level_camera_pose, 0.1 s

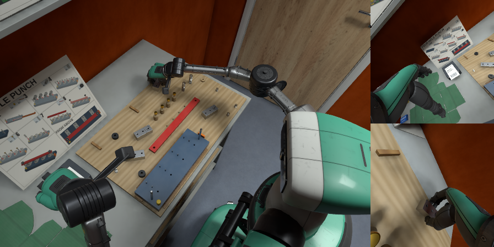R -48 936 855, 10 94 33, -94 -1 33, 28, tips 15 25 125, 24 68 126, 6 68 126, -10 40 66, -22 39 60. L -188 593 192, 0 100 0, 83 0 -56, 96, tips 15 12 123, 21 -106 124, 4 -106 125, -13 -107 122, -28 -104 102. Base. Camera 1813, 7 83 56, 100 -8 0
R488734464510594533406499533028t500500500i500500500m500500500r500500500l500500500 L453648298500600500583500444096t500500500i500500500m500500500r500500500l500500500 B500500500

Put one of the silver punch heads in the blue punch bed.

R488734464510594533406499533011t500512497i500495499m500495498r500500498l501500498
